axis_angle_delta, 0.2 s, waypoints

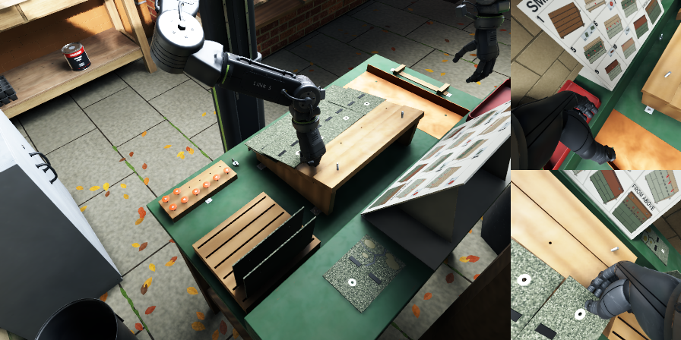R 476 -204 940, -41 -1 -91, 91 -5 -41, 10, tips 13 28 104, 21 50 106, 6 51 105, -9 36 47, -19 35 43. L 616 280 1036, -34 0 -94, -88 34 32, 60, tips 12 -3 105, 18 -75 105, 3 -76 105, -10 -76 102, -23 -76 91. Base. Camera 892 -677 1625, -53 38 -76, 65 75 -8

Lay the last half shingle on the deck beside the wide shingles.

right position: 0.6 -0.1 0.1; rotation: 0.32 -0.78 0.54 4.6; gripper: 1.0; thumb: 0.0 0.1 0.0; index: 0.0 0.1 0.0; middle: 0.0 0.3 0.1; ring: 0.0 -0.1 0.0; little: 0.0 0.0 0.0
left position: 0.0 0.0 0.0; rotation: 1.00 0.02 0.02 0.1; gripper: 6.0; thumb: 0.0 -0.1 0.0; index: 0.0 0.0 0.0; middle: 0.0 0.0 0.0; ring: 0.0 -0.1 0.0; little: 0.0 -0.1 0.0
base: 0.0 0.1 0.0
